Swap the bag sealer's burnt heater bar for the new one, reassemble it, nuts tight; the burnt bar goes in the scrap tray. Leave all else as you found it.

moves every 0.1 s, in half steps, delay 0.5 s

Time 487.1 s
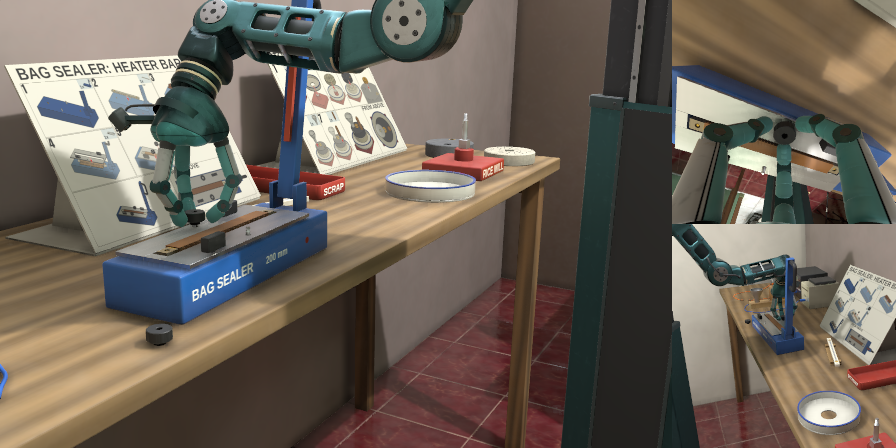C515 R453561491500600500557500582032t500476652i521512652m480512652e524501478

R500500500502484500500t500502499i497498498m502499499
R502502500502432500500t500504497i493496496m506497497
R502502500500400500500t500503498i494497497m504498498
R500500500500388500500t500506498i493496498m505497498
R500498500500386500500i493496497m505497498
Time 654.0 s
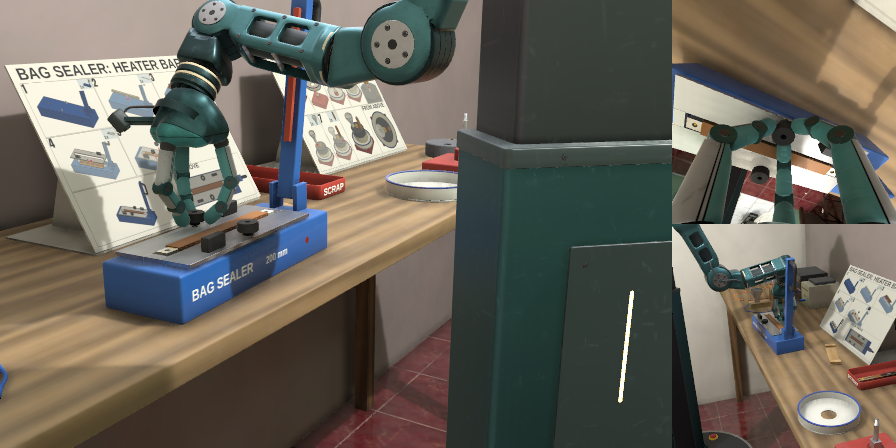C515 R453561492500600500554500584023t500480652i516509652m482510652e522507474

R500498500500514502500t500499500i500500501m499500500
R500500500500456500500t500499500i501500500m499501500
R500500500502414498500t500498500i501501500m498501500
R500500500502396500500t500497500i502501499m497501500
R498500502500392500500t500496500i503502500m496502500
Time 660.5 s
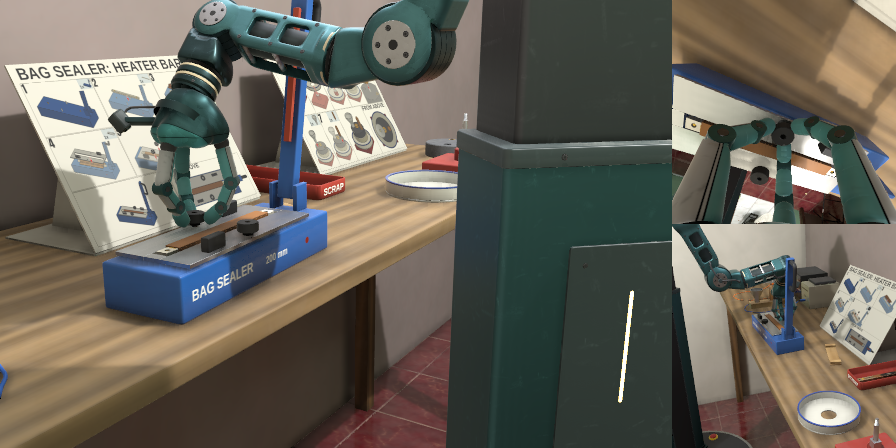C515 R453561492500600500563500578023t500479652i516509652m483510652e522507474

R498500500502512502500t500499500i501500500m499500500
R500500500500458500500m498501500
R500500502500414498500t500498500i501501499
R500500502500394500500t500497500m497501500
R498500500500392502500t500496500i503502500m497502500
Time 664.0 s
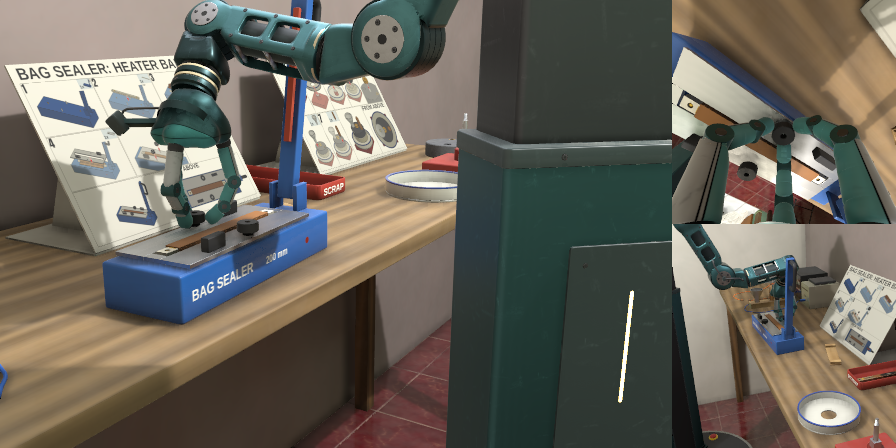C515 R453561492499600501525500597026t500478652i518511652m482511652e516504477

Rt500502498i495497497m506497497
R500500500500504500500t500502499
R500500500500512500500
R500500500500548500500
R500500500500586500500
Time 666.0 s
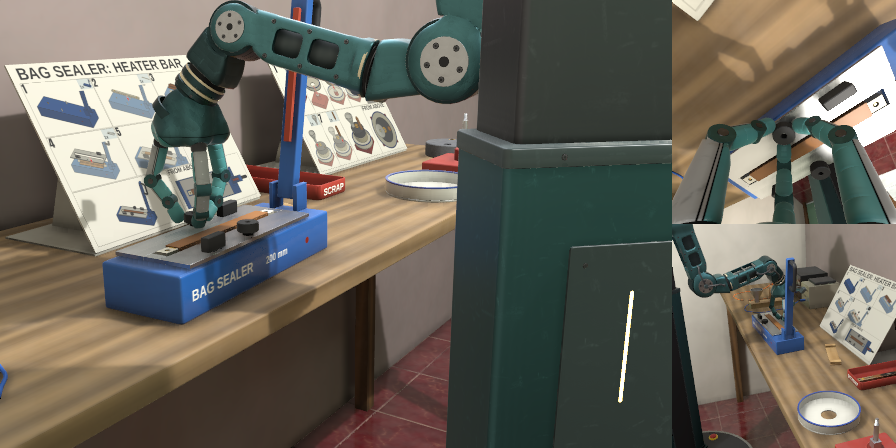C515 R453561491500600500600500496025t500479652i518510653m482511653e532510466

R498500502498400498500t500504500m505497500
R498500500498440498500t500501499i499499499m501499499
R500500500500488500500t500504498i495497497m505497497
R502500500502544500500t500507497i492495496m509495495
R502500500500586500500t500506498m509495496
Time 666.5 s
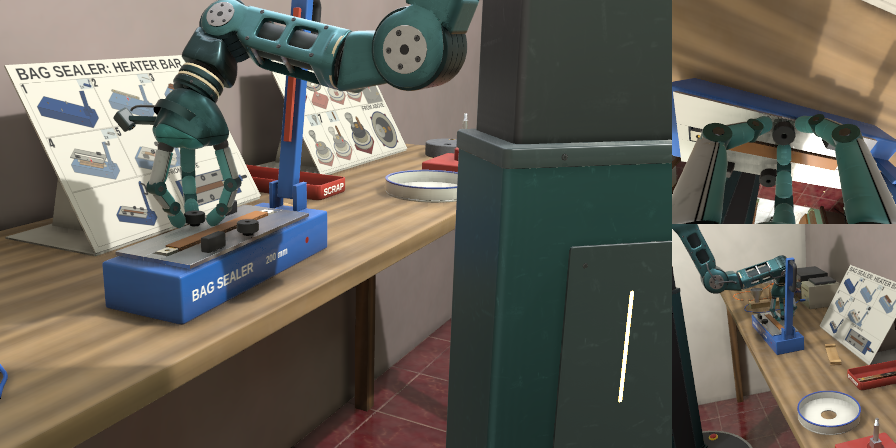C515 R453561491499600501559500581032t500476652i521512653m479512653e522507474

R502498500500604500500t500503499i496497498m506497498
R502498500500608500500t500504499i495497498
R500500498500610500500t500505498i494497497m507496497
R500500498500610502500i493496497
R502498498500610502500m508495496
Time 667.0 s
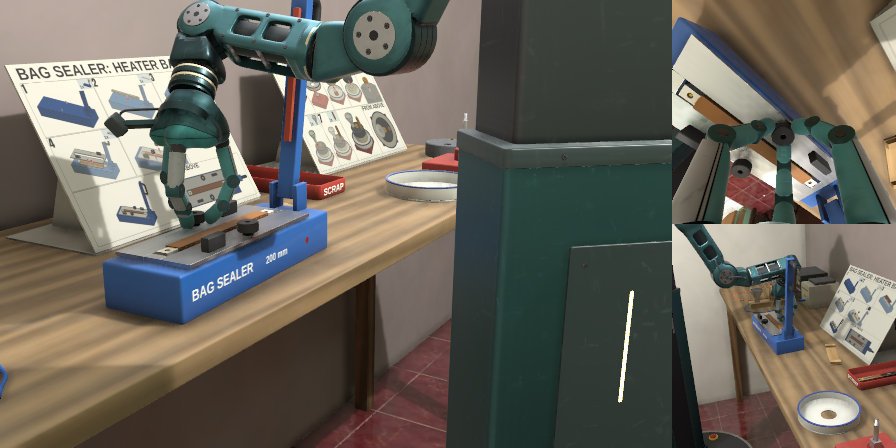C515 R453562492499600501529500596023t500480652i516509652m482510652e516505477

R500498498502602502500t500504498i495497497m506497497
R498498498502562502500t500501499i498499499m502499499
R498498500502512502500t500499500i501500500m499500500
R500498500500458500500i501500500m499501500
R500500500500416500500t500498500i501501500m498501500
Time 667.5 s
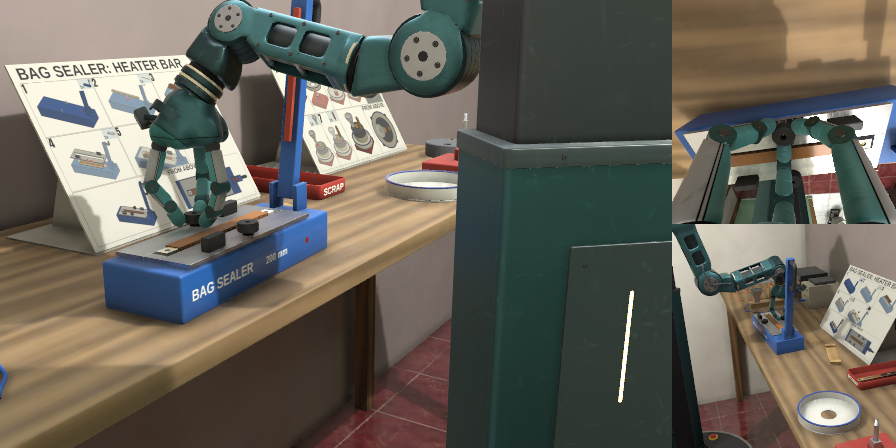C515 R453562492501600500592499539023t500480652i516509652m483510652e529510469

R500500500500396500500t500497500i502501500m497502500
R498500502500392500500t500496500i503502500m496502500
R498500502500390500500t500498500
R498500502500390500500t500502500i498499500m502499500
R500500500498392500500t500504500i496498500m504498500
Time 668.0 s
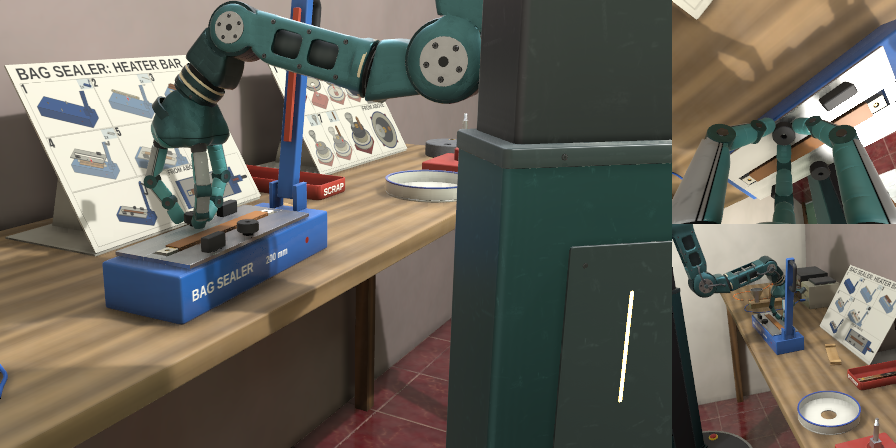C515 R453561491500600500600500497025t500479652i518510652m482510652e531510467

R500500500498400498500
R500498500500438498500t500504500i497498500m504498500
R500498500500488500500i501500500m503498500
R500500500500544500500t500502499i496498498m504498498
R500500502500586500500t500502498i494497497m506497497
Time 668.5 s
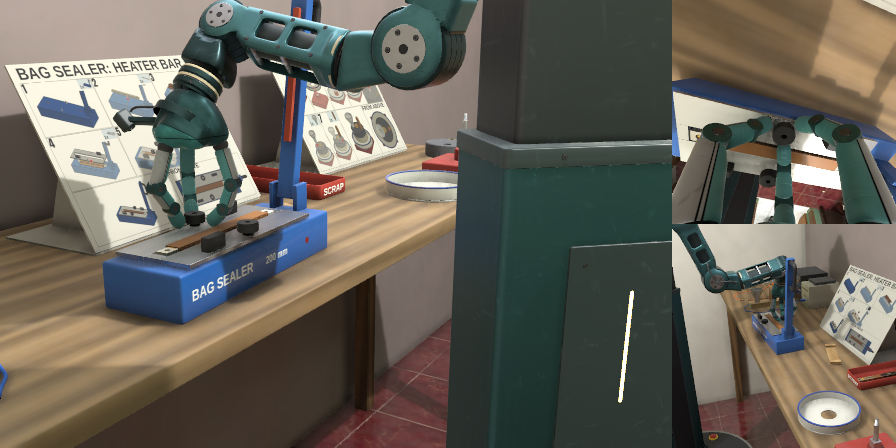C515 R453561491500600501559500581032t500476652i520512652m479512652e522507474

R500500500500606500500t500501499i496498499m504498498
R500500500500608500500t500502499
R500500498500608500500t500503499i497498499m504498498
R500500498502610502500i496498498m505497498
R500500498502608502500t500504499i495497498m506496497
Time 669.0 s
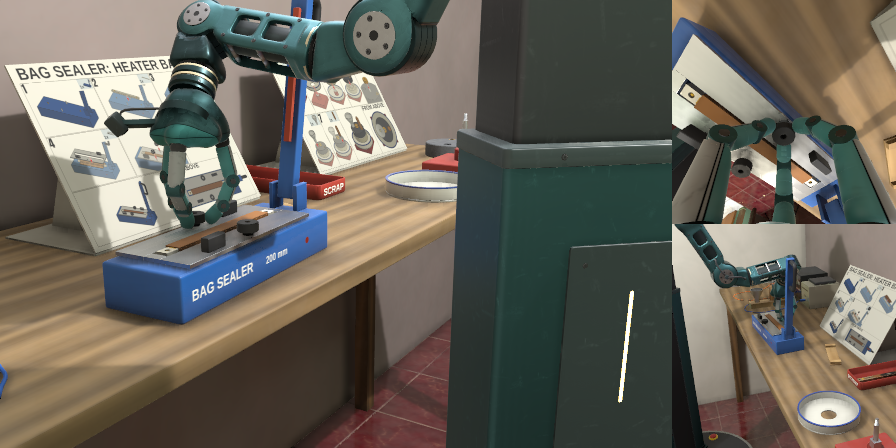C515 R453561491500600500529500596024t500480652i518510652m482510653e516504477

R500500498500600502500t500503499i496498498m505497498
R498500498500562502500t500501499i499499499m501499499
R498500500500514502500t500499500i501500500m499500500
R500500500502456500500t500498500i501500500m498501500
R502500500502414498500t500497500i501501500m498501500
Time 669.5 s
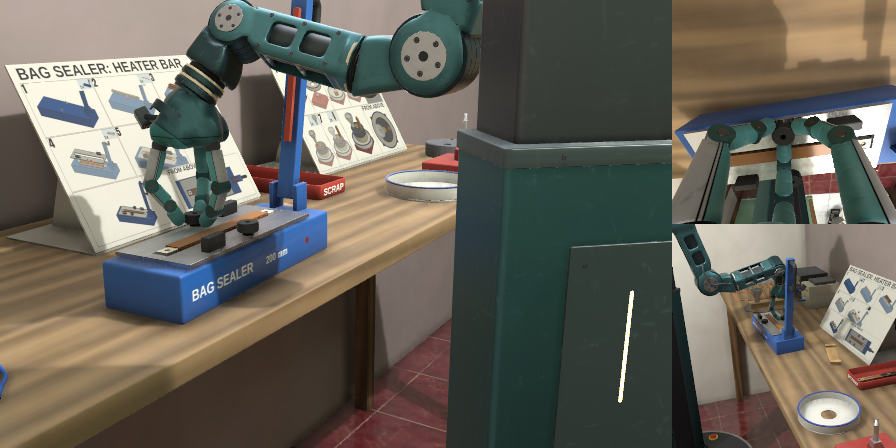C515 R453561492501600500595499530023t500480652i516509652m483510652e529510469

R500500500500394498500t500497500i502501500m498501500
R498500502500392500500t500497500i502501500m497502500
R498500502500390500500t500498500i503502500
R500500500498390500500t500501501i498499500m502499500
R500498500498392500500t500503501i496498500m504498500
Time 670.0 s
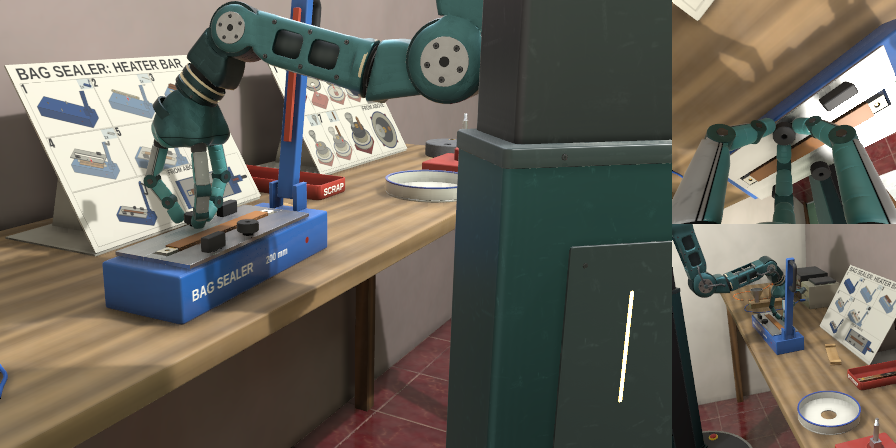C515 R453561491500600500600500496025t500479651i518510652m482511652e532510466

R498500502500400498500t500503501
R498500500500438498500t500505500i497498500m504498500
R500500500500486498500t500501499i498499499m501499499
R502500500500544500500t500504498i495497497m506497497
R502500500500586500500t500503498
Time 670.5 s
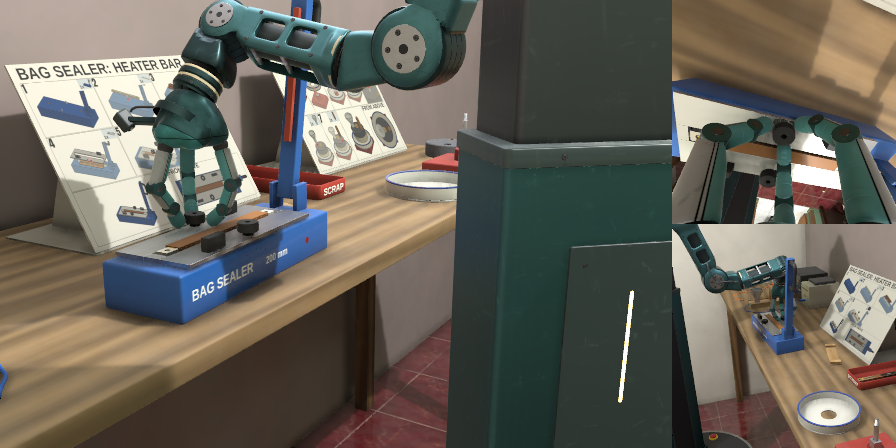C515 R453561491499600501559500581032t500475652i520512652m479512652e522507474

R502500500500606500500t500504499i495497498
R502498500500610500500t500504499i494497498m506497498
R500498498500610502500t500505498i494496497m506496497
R500500498500610502500t500506498i493496497m507496497
R500500498500608502500
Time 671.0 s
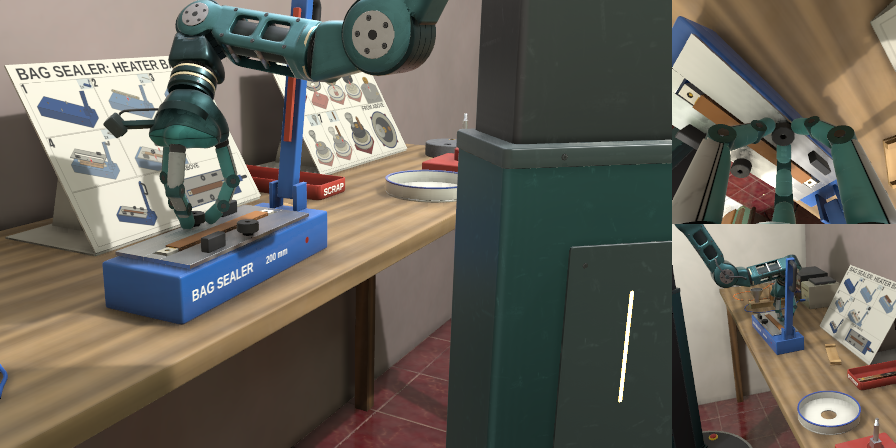C515 R453562492500600500529500596024t500479652i516509652m482510652e516504477

R500498498502602502500t500504499i495497498m505497498
R498498498502562502500t500501499i498499499m502499499
R498498498502514502500t500499500i501500500m499500500
R500500500500458500500t500498500m499501500
R500500500500416500500t500498500i501501500m498501500
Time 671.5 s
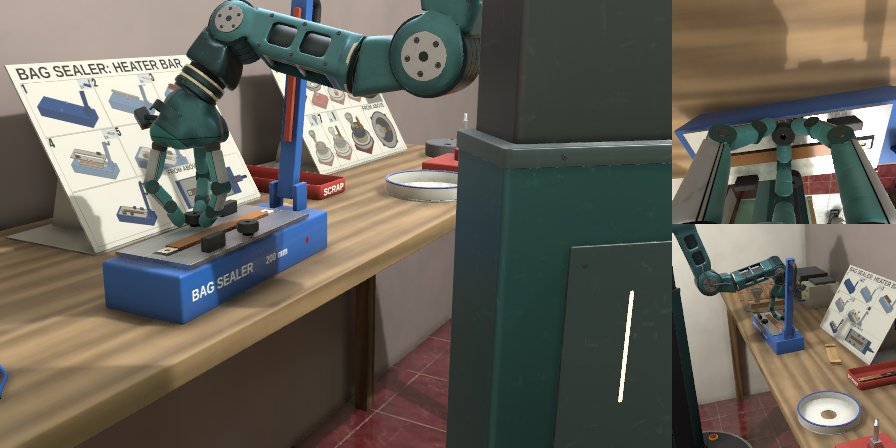C515 R453562492501600500595499530022t500480652i516509652m483510652e529510469

R498500502500396500500t500497500i502501500m497502500
R498500502500390500500t500497500i503502500m497502500
R498500502500390500500
R498498500498392500500t500502500i497498500m502499500
R500498500498392500500t500504500m503498500
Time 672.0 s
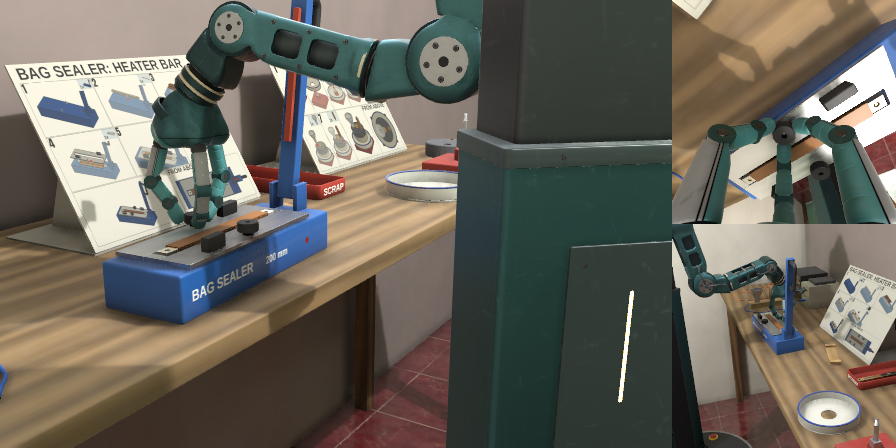C515 R453561491500600500600500497025t500479652i518510652m482510652e531510466

R500500500500398500500t500504500
R500500500500436500500t500504500i499500500m503498500
R500500500500476498500t500501500i497498499m501499500
Rt500503498i493496497m505497498
hold
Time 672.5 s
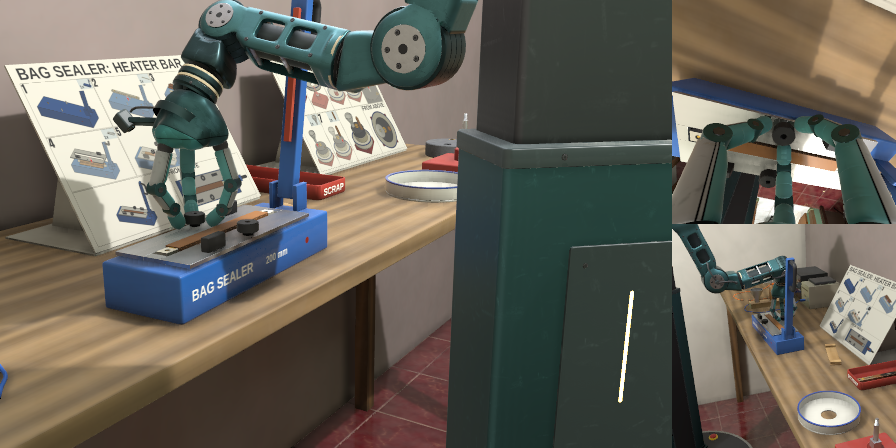C515 R453561491500600501559500581031t500476652i520512652m479512652e521507474

Rt500504498i493496497m505497497
R500498500500504500500t500504499m505497498
R500498500500514500500
R500500500500548500500
R500500500500584500500
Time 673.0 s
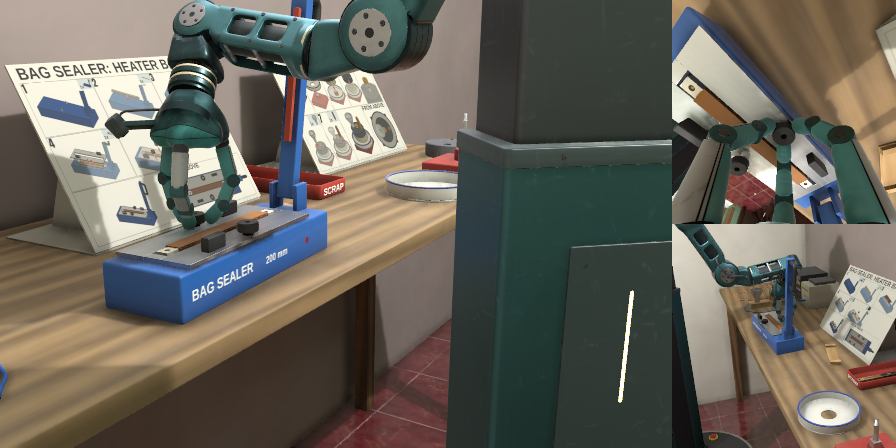C515 R453561491500600500514500599024t500480652i517510653m482510652e514503478

R502500500500604502500
R502500500500608502500t500504498i493496497m506496497
R502500500500608500500t500505498m507496497
R500500500500608500500t500506498i492495496
R500500498502608500500
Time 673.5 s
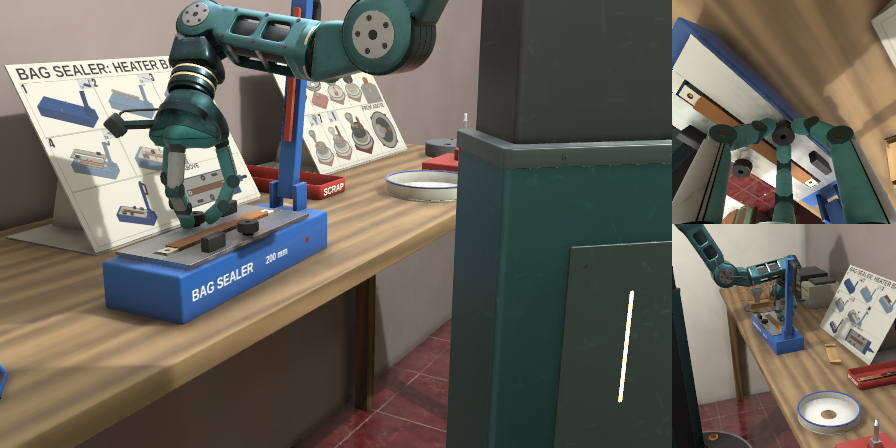C515 R453562491500600500529500596022t500480652i516509652m482510652e516504477

R500498498502600502500t500504498i494496497m505497497
R500498498500562502500t500501499i498499499m502499499
R500500500500514502500t500499500i501500500m499500500
R500500500502456500500t500498500m499501500
R500500500502414498500t500498500i501501500m498501500
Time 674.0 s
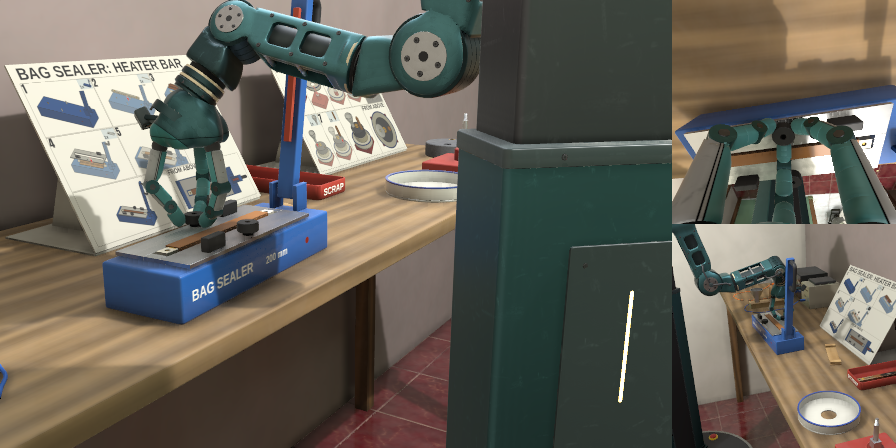C515 R453562492501600500595499530022t500480652i516509652m483510652e529510469

R500500500500396500500t500497500i502501500m498501500
R498500500498392500500t500496500i504502500m497502500
R498500502498390500500t500497500
R500500502500390500500t500502501i497498500m502499501
R500500500500392500500
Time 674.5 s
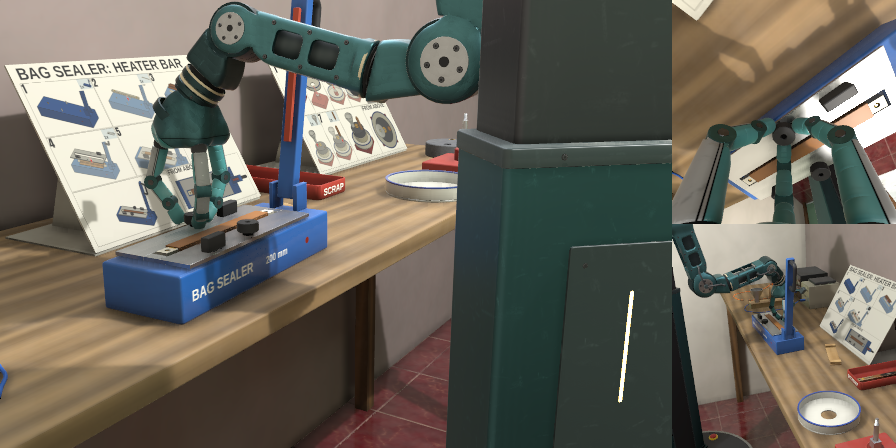C515 R453561492500600501600500497025t500479652i517510653m482511652e532510466

R500498500500400498500t500504500m504498500
R500498500498438498500t500502499i498499499m502499499
R500500500498488498500t500504498i495497497m505497497
R500500500500544498500t500505498i492496496m507496497
R500500500502586500500t500504499i494497498m505497498
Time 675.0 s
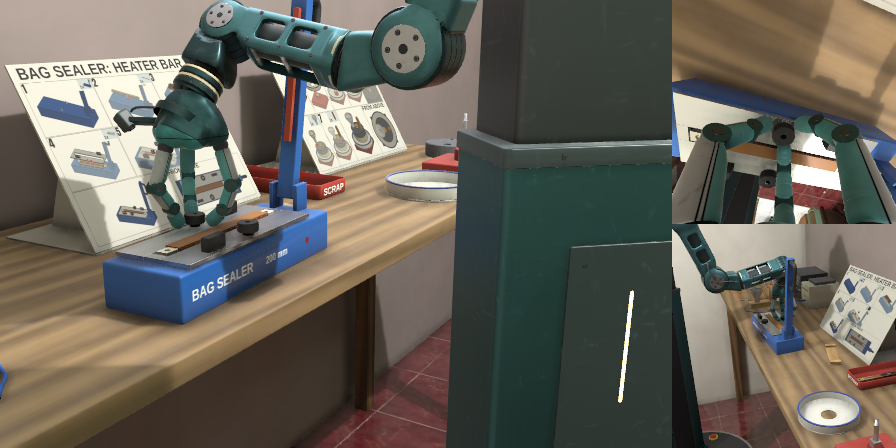C515 R453562492499600501559500581032t500475652i520512653m479512652e522507474

R502500500502606500500
R502500500500610502500t500504498m506496497
R500500500500608502500t500505498i493496497
R500500500500608502500i492496496m507496497
R500500498500608500500
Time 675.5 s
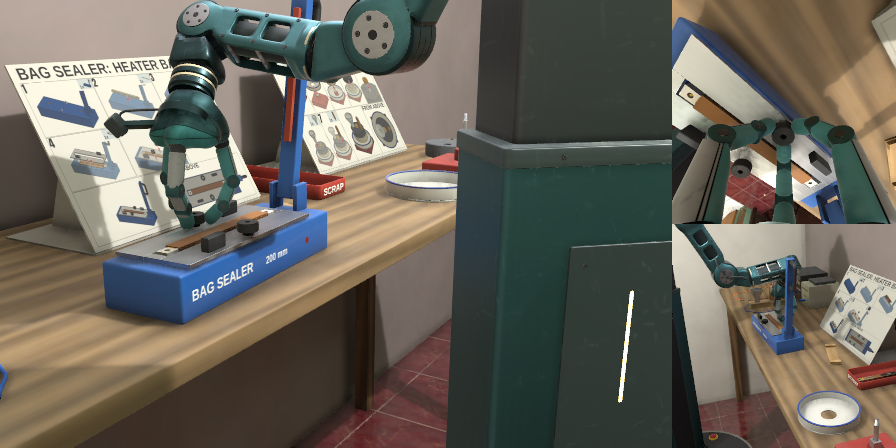C515 R453562492500600500522500598023t500479652i516510652m482510652e516504477

R500498498500600502500t500504498i495497497m505497497
R500498498502562502500t500501499i498499499m502499499
R498500498502512502500t500499500i501500500m499500500
R500500500500456500500t500498500m499501500
R500500500500416498500t500498500i501501500m498501500
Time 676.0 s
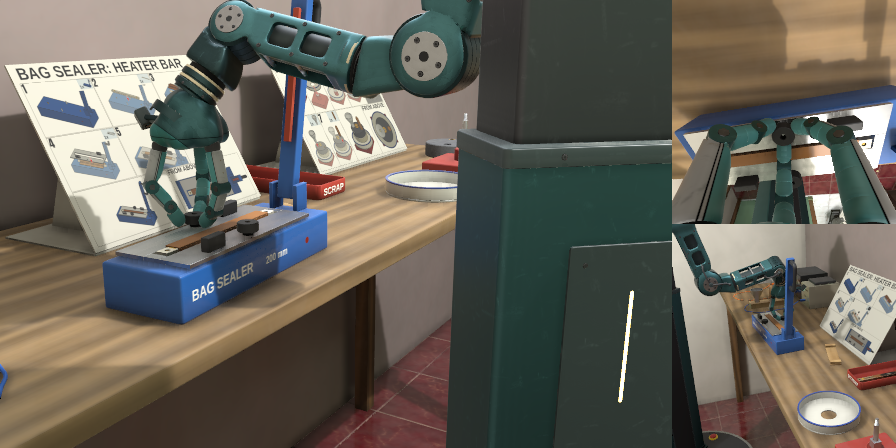C515 R453562492501600500595500530022t500480652i516509652m483510652e529510469

R500500500500396500500t500497500i502501500m497501500
R498500500500390500500t500497500i503502500m497502500
R498500502500390500500t500498500
R498500502500392500500t500502501i497498500m502499501
R500500502498392498500t500503501
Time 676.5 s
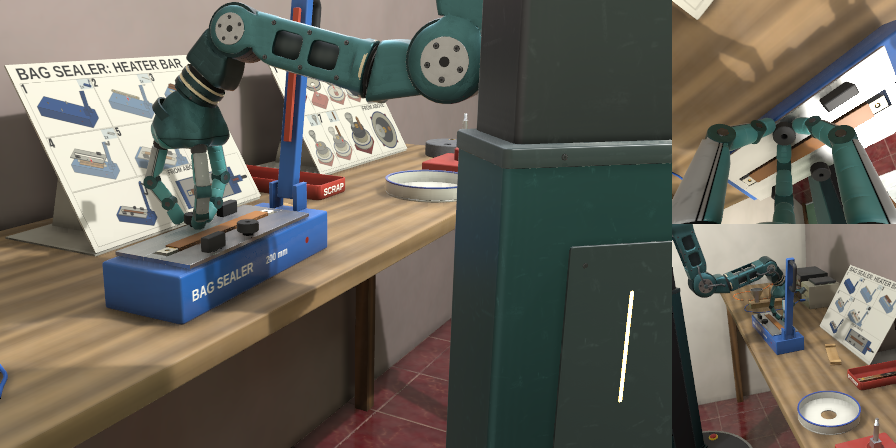C515 R453562491500600500599500490025t500479652i518510653m482510652e532510466

R500498500498398498500t500504500i496497500m504498500
R500498500500438500500t500503500i499499500
R500500500500488500500t500503499i495497498m504497498
R502500500500544498500t500505498i493496496m507496497
R502500500500586498500t500503498i494497497m506497497
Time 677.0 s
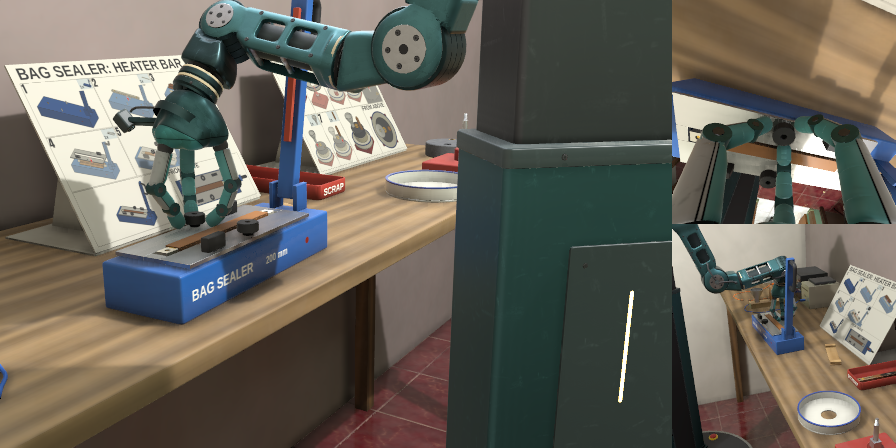C515 R453562491499600501559500581031t500476652i520512653m479512652e522507474

R502500500500606500500t500504498m506496497
R502500500500610500500t500505498i493496497m507496497
R502500498500610502500t500506498m507496497
R502500498502610502500t500507498i492495497m508495497
R500500498502610502500t500506498
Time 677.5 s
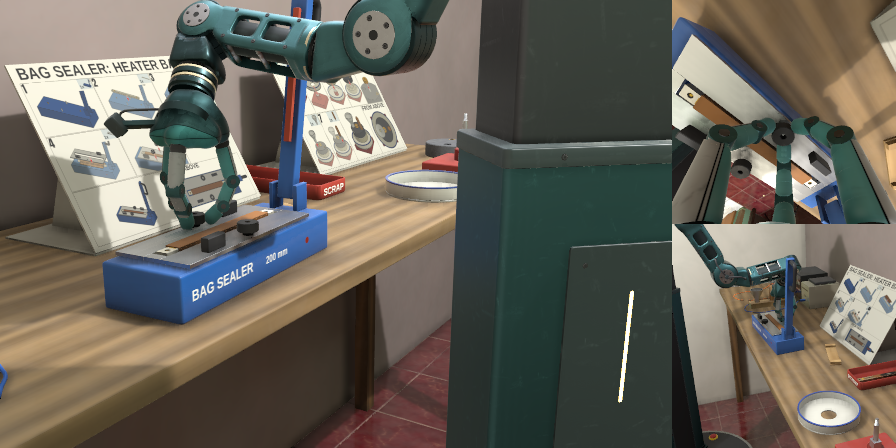C515 R453562492500600500528500596023t500480652i516509652m482510652e516504477

R500498498500602502500t500505498i494496497m506497497
R500498498500562502500t500501499i498499499m502499499
R498500498500514502500t500499500i501500500m499500500
R500500500500458500500t500499500i501501500m499501500
R500500500502416500500t500498500i501501500m498501500
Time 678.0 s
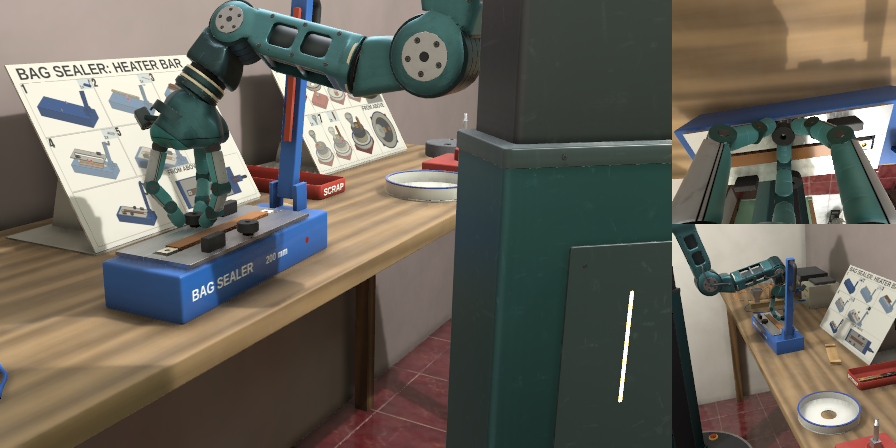C515 R453562492500600500592500539022t500480652i516509652m483510652e529510469

R498500500500396500500t500497500i502501500m498501500
R498500500500390500500t500496500i503502500m497502500
R498498502500390500500t500498500i502501499
R498500502500390500500t500503500i496498499m502499500
R500500502498392500500i495497500m504498500
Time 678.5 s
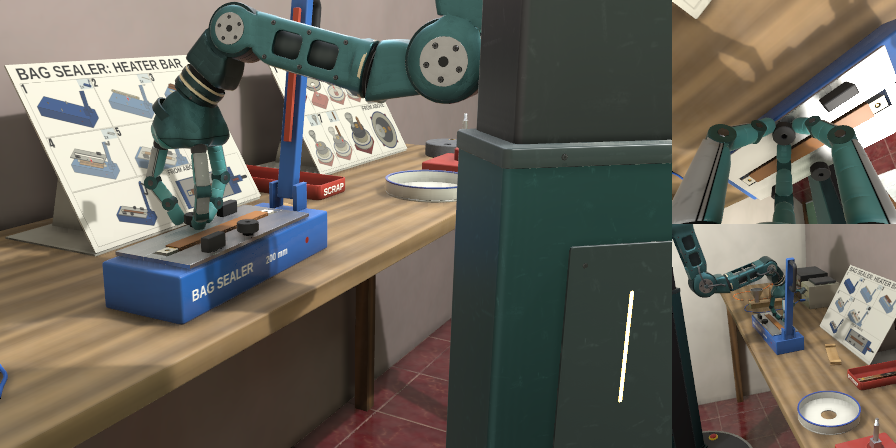C515 R453562491500600500600500497025t500479652i518510653m482510652e531510467

R500500502498400500500t500504500i496498500
R500498500498440498500i499500500m502499500
R500500498500488498500t500503499i496498498m504498498
R500500500502544500500t500505497i493496496m507496496
R500500500500586500500t500503498i494497497m505497497
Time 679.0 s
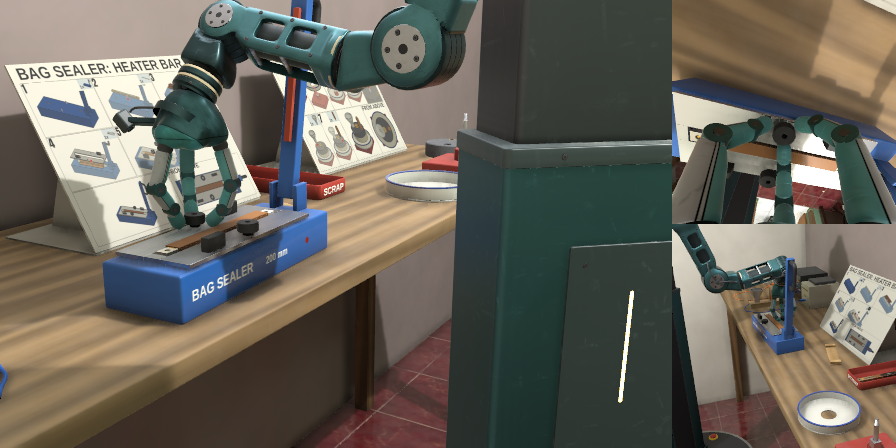C515 R453562491500600501559499581031t500476652i520511652m479512652e522507474

R502498500500606500500
R502498500500608500500t500503499m506497498
R500498498500608502500t500505498i494497497m506496497
R500498498500610502500i493496497m507496497
R500498498502610502500
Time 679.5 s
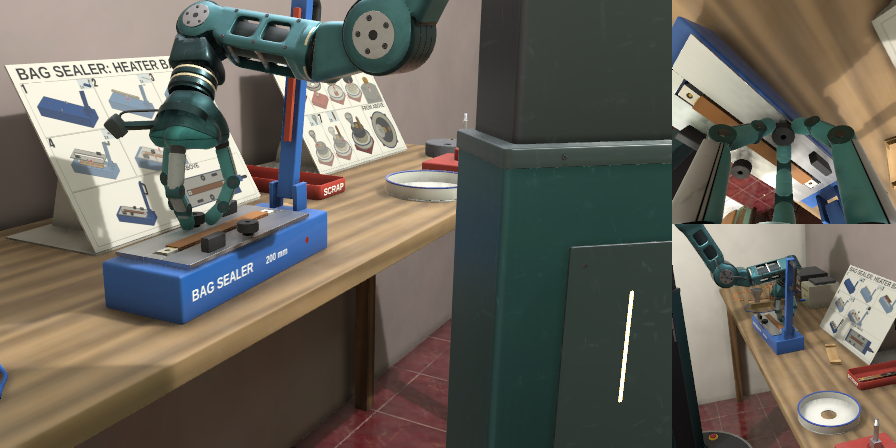C515 R453562491500600500522500598024t500479652i517510652m482510652e516505477

R500498498502602502500t500504499i495497498m505497498
R498498498502562502500t500501499i498499499m502499499
R498498500500512502500t500499500i501500500m499500500
R500498500500456500500m499501500
R500500500502416500500t500498500i501501500m498501500
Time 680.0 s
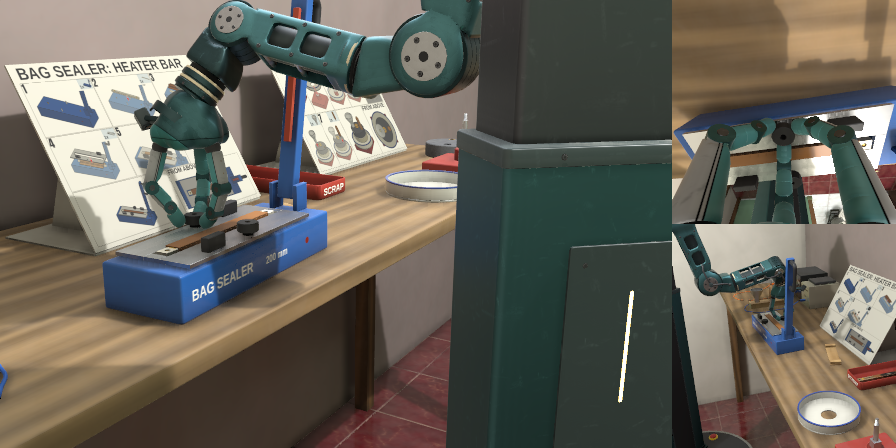C515 R453562492501600500592499540023t500479652i516509652m483510652e529510469

R498500500502396500500t500497500i502501500m497501500
R498500502500390500500
R498500502498390500500t500499500m498501500
R500500502498392500500t500501501i497498500m502499501
R500498502500392500500t500503501i496498500m503498501
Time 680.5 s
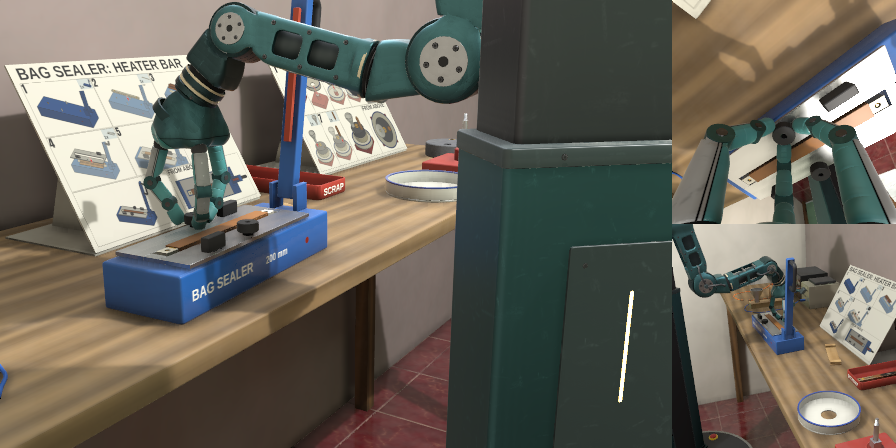C515 R453562491500600500600500497026t500478652i518510652m482511652e531510467

R500498500500398500500t500504501i496498500m504498500
R498498498500436498500t500505500m504498500
R500500500500476498500t500502499i496498498m504498498
Rt500504497i492495496m508495496
Rt500503498i493496497m507496497
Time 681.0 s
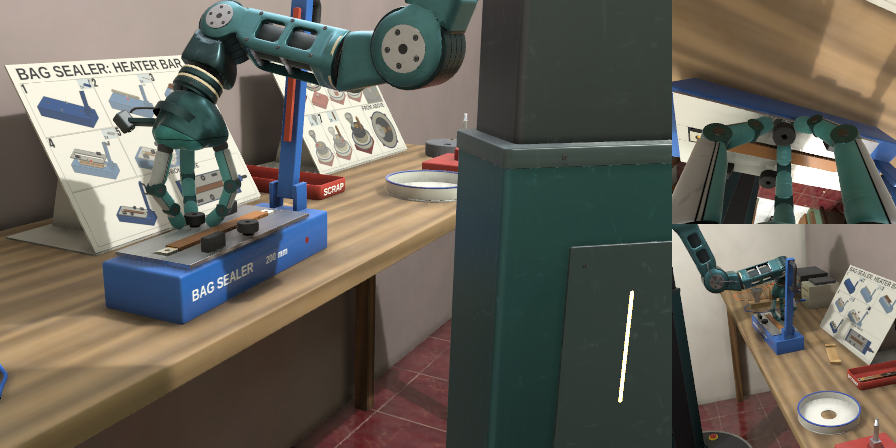C515 R453562491499600500559500581030t500476652i519511653m479512652e522507474

R500500500i493496497m506497497
R500500500500504500500
R500500500500514500500
R500500500500548500500m506496497
R500500500500586500500
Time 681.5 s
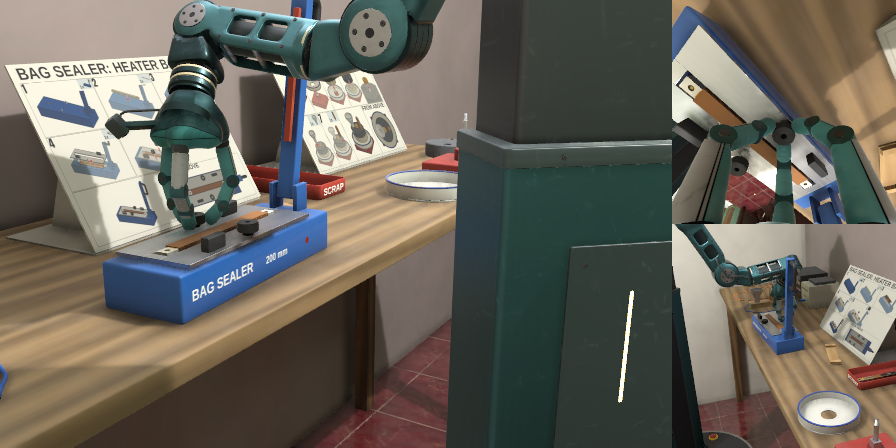C515 R453562491499600500514500599024t500479653i517510653m482510653e514503478

R502500500500604500500
R502500498500608502500t500504498m508496496
R500500498500608502500t500505498i493496496m508495496
R500500498500608500500t500506498i491495496m509495496
R500498498500608500500
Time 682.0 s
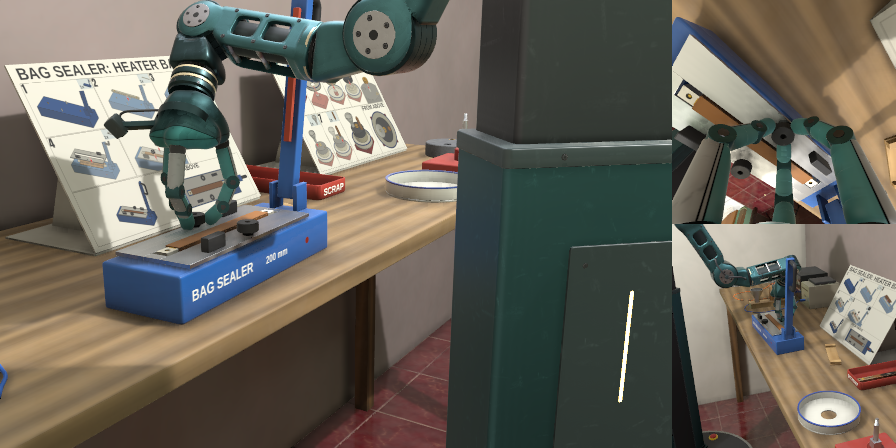C515 R453562492500600500529500596023t500479652i516509652m483510652e516504477

R500498498502602502500
R498498498502564502500
R498498498502524502500
hold
hold
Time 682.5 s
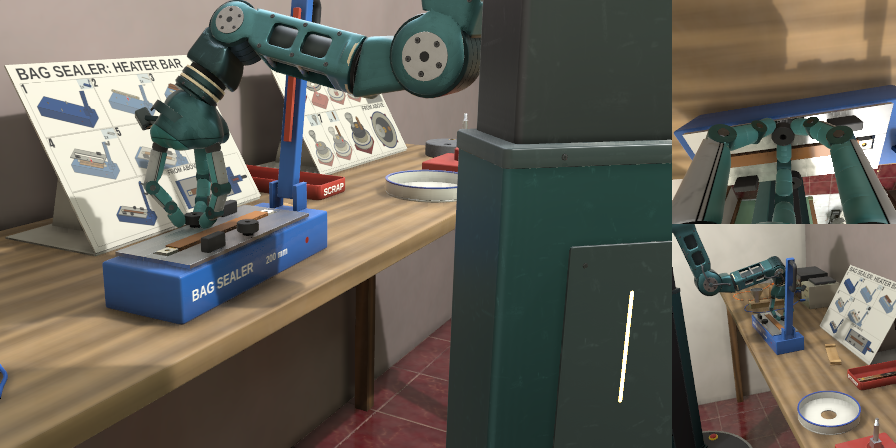C515 R453562492500600500592500539022t500480652i516509652m483510652e529510469

R498500500500496500500t500503498i493496496m507496497
R500498500500494500500t500501499i497499499m502499499
R500498500500492500500t500499500i501500500m499500500
R498500500500482498500t500499500i501501500m499501500
R500500500500450498500t500498500i501501500m499501500
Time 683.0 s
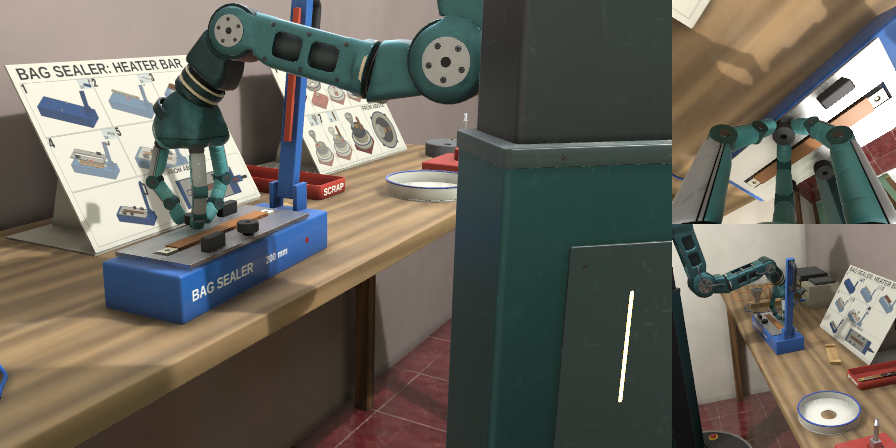C515 R453562492500600500598500482022t500481652i516509653m483510652e532511466

R502500500502414498500t500497500i502501500m498501500
R500500500500396500500t500495501i505503500m496502500
R498500502498394500500
R498500502498394500500
R500500500500394500500t500499500
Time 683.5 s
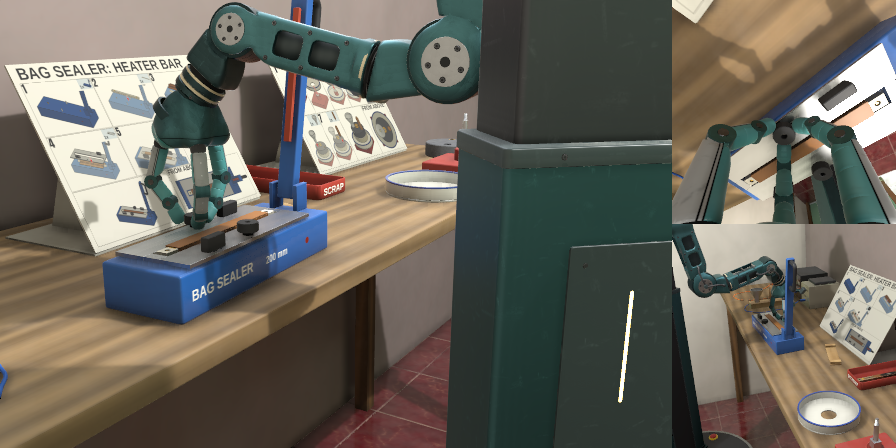C515 R453562492499600500599501487024t500480652i517510653m482510652e532511466

R500500500500394500500
R500498500500400500500
R498498500498436498500
hold
Ri500500499
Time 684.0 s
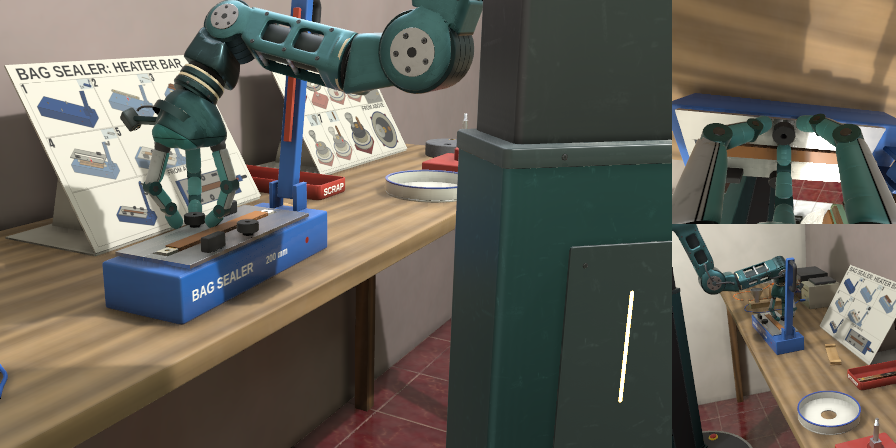C515 R453562491500600500572500570035t500474653i523513653m478513652e524508473

Rt500503500i496498499m502499500
Rt500505500i495497500m504498500
Rt500505500
Rt500505500i496498500m504498500
Rt500505500i495497500m504498500
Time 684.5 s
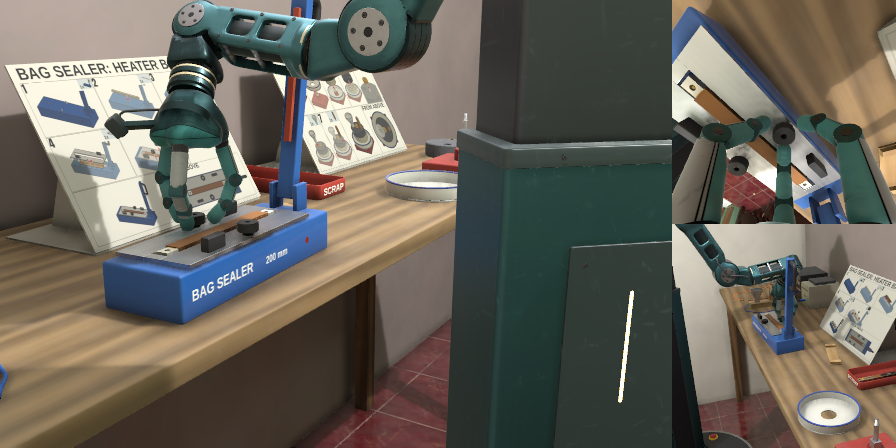C515 R453562491500600499513501599036t500474652i523513653m478513652e513503478

Rt500502500i498499500m502499500
Rt500508496i489494494m511494494
Rt500516491i480488487m521488487
Rt500519489i477486484m524486484
R500500500500508502500t500518490m523487486
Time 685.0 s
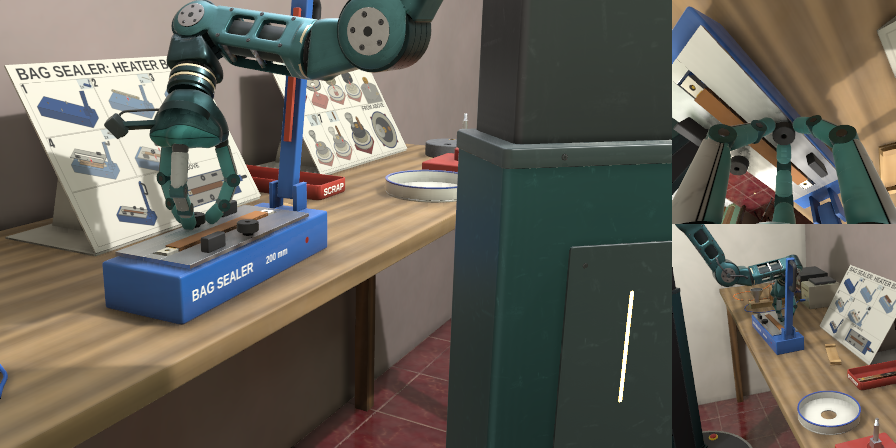C515 R453562491500600499513501599026t500479653i518511653m481511652e513503478

R502498502502522502500i478487486
R502498502502550500500t500517491
R500498502500574500500t500520489i475486483m525485483
R500498500500586500500t500523487i472484480m528484480
R502498500500588500500t500525485i470483477m531482477
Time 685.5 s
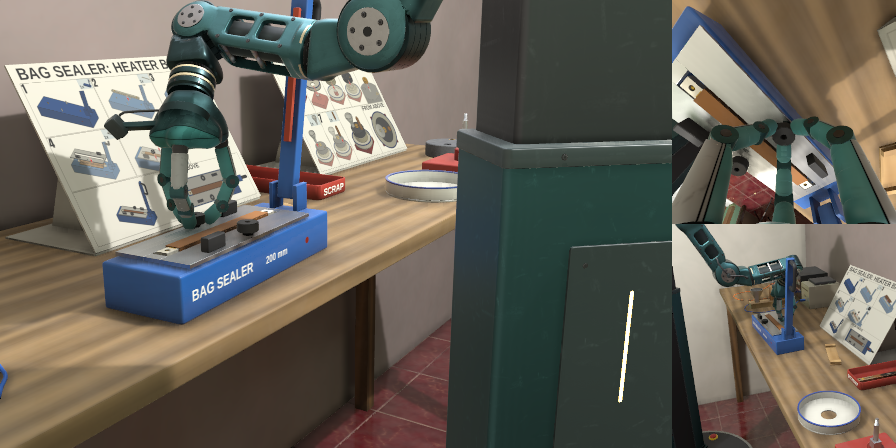C515 R453562491500600499513501599020t500482652i515509652m483510652e513503478

R502498500500588502500
R502498500500588502500
R502498500500588502500
R500498500500582500500
R500498500500554500500
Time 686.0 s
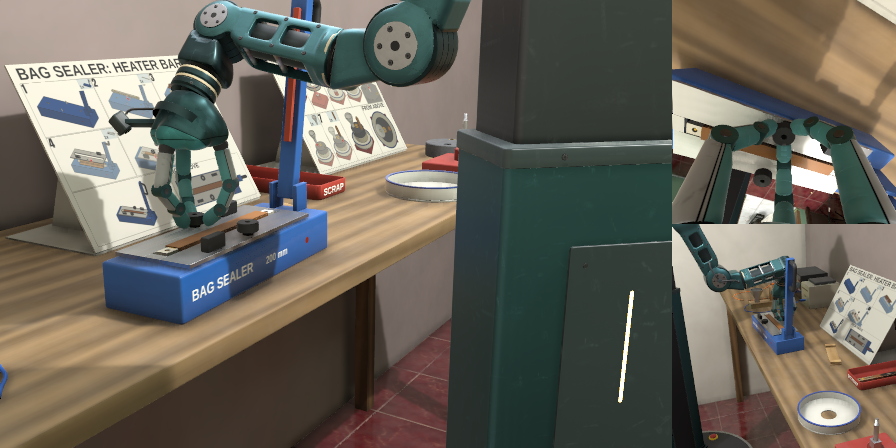C515 R453562491500600500564499576020t500482651i515509651m484509651e521507474

hold
hold
hold
Rt500513494i483490491m517490491
Rt500499500i499500500m501500500
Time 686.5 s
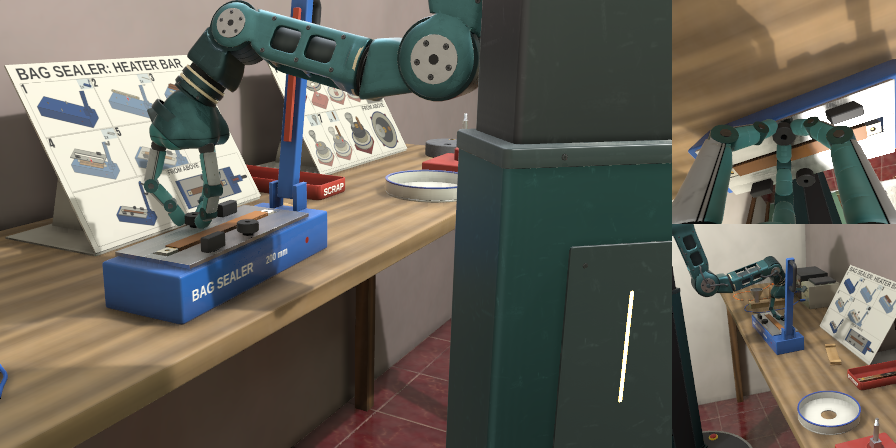C515 R453562492500600500598500518020t500482651i515509651m484509651e530510468

Ri501500500m499500500
Rt500499500i501501500m499501500
Rt500499499i501501499m499501499
Rt500498499i501501499m499501499
Rt500494500i506503500m496503500
Rt500494501m495503500
